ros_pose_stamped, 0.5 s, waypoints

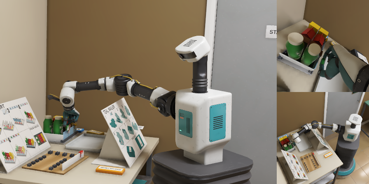R 282 -776 953, 9 -8 -99, -71 -71 0, 15, tips 17 26 107, 17 67 108, 6 45 62, -10 43 56, -22 42 51. Base. Camera 1129 1158 1470, -56 -82 -14, -83 56 5
pose: {position: {x: 0.2824, y: -0.7759, z: 0.9526}, orientation: {x: 0.923, y: -0.381, z: 0.057, w: 0.022}}
gripper: {position: 0.0147}
thumb: {thumb_x: 0.0168, thumb_y: 0.0262, thumb_z: 0.1067}
index: {index_x: 0.0174, index_y: 0.0667, index_z: 0.1078}
middle: {middle_x: 0.0063, middle_y: 0.0451, middle_z: 0.0624}
ring: {ring_x: -0.0099, ring_y: 0.0425, ring_z: 0.0561}
little: {little_x: -0.0220, little_y: 0.0416, little_z: 0.0510}
base: {forward: 0.0000, left: 0.0000, turn_left: 0.000}

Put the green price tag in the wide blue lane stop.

pose: {position: {x: 0.2874, y: -0.7815, z: 0.9419}, orientation: {x: 0.921, y: -0.383, z: 0.073, w: 0.023}}
gripper: {position: 0.0000}
thumb: {thumb_x: 0.0172, thumb_y: 0.0305, thumb_z: 0.1041}
index: {index_x: 0.0183, index_y: 0.0604, index_z: 0.1053}
ring: {ring_x: -0.0100, ring_y: 0.0427, ring_z: 0.0559}
little: {little_x: -0.0216, little_y: 0.0416, little_z: 0.0510}
base: {forward: -0.0001, left: -0.0001, turn_left: 0.000}
